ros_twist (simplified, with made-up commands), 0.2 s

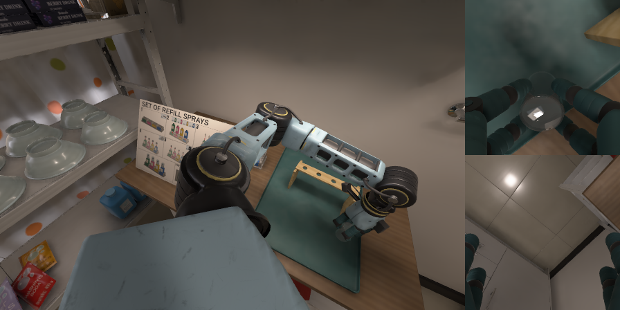R 537 -189 354, 0 0 -100, 0 100 0, 112, tips 19 -66 131, 19 66 131, -19 66 131, -19 -66 131. L 460 220 67, 0 0 -100, 100 7 0, 16, tips 19 15 130, 19 -17 130, -19 -17 130, -19 16 130. Base. Head 77 45. Camera 72 80 603, 15 69 -70, 98 -22 0

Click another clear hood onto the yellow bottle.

right_twist: {linear: {x: 0.000, y: 0.000, z: 0.000}, angular: {x: 0.00, y: 0.00, z: 0.00}}
right_gripper: {position: 0.112}
right_thumb: {thumb_x: 0.000, thumb_y: 0.000, thumb_z: 0.000}
right_index: {index_x: 0.000, index_y: 0.000, index_z: 0.000}
right_middle: {middle_x: 0.000, middle_y: 0.000, middle_z: 0.000}
right_ring: {ring_x: 0.000, ring_y: 0.000, ring_z: 0.000}
left_twist: {linear: {x: -0.046, y: 0.096, z: 0.174}, angular: {x: 0.00, y: 0.00, z: 0.00}}
left_gripper: {position: 0.001}
left_thumb: {thumb_x: 0.000, thumb_y: 0.000, thumb_z: 0.000}
left_index: {index_x: 0.000, index_y: 0.000, index_z: 0.000}
left_middle: {middle_x: 0.000, middle_y: 0.000, middle_z: 0.000}
left_ring: {ring_x: 0.000, ring_y: 0.000, ring_z: 0.000}
cmd_vel: {linear: {x: 0.000, y: 0.000}, angular: {z: 0.00}}
head: {pan: 0.00, tilt: 0.00}
